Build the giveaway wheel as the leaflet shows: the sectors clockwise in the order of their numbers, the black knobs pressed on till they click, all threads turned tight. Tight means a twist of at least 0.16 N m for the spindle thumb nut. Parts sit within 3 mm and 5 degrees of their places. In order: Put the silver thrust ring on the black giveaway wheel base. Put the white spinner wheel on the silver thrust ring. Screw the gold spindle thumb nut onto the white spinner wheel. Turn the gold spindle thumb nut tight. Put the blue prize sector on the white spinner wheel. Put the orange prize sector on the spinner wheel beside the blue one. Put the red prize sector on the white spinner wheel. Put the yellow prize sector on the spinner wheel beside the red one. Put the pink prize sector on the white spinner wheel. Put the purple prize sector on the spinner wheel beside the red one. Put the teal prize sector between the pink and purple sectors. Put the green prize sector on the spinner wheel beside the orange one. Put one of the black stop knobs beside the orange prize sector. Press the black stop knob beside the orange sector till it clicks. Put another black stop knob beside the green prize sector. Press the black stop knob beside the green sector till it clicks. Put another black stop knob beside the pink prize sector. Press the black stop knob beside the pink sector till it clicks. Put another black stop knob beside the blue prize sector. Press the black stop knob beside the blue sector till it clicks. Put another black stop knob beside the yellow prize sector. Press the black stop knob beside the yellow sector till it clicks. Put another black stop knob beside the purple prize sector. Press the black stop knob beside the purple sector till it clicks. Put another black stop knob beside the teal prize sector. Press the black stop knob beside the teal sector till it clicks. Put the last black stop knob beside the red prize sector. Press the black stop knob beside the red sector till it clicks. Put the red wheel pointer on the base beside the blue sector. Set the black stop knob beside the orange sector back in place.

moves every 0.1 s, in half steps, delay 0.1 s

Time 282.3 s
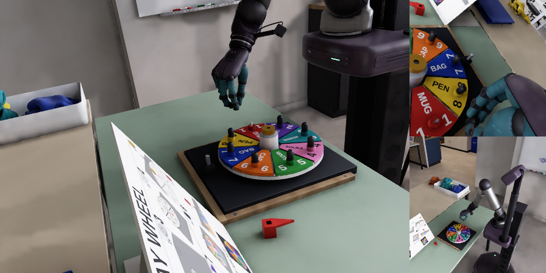C527 R515582456500600500438500421006t516535624i524556625m506557625r490543556l478542551e566451472

hold
R516514494
hold
hold
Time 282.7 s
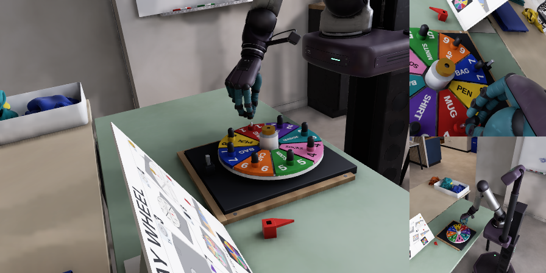C527 R519585453500600500442500418006t516535624i524556625m506557625r490543556l478542551e564453468

hold
hold
hold
R501500504
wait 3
R501502502
R501506502t499512496
